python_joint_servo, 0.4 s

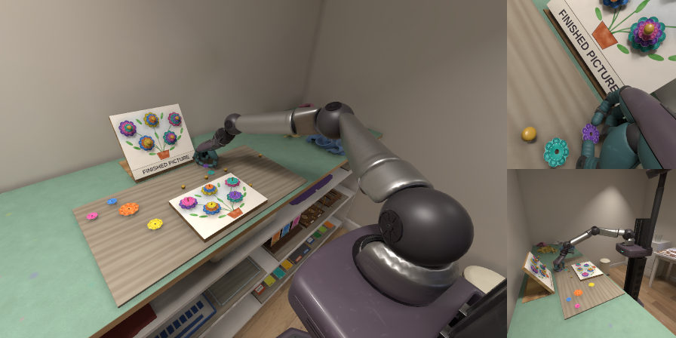R joints 25 86 65 56 -57 37 -23, 751 94 9, 0 0 -100, 75 66 0, 11, tips 18 28 107, 18 64 108, 6 43 71, -10 40 63, -21 39 57. Torso joints 743. Base. Camera -3 366 542, 69 -47 -56, -51 -86 9
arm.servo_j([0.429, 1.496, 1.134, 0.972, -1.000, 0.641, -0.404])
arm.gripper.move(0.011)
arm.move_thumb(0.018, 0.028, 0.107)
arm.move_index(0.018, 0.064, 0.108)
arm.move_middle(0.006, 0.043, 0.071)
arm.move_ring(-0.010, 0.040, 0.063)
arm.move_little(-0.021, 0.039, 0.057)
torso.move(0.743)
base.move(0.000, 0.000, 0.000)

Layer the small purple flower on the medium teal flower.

arm.servo_j([0.451, 1.430, 1.129, 1.029, -0.988, 0.652, -0.359])
arm.gripper.move(0.000)
arm.move_thumb(0.017, 0.031, 0.104)
arm.move_index(0.019, 0.058, 0.105)
arm.move_middle(0.006, 0.043, 0.067)
arm.move_ring(-0.010, 0.040, 0.060)
arm.move_little(-0.021, 0.040, 0.054)
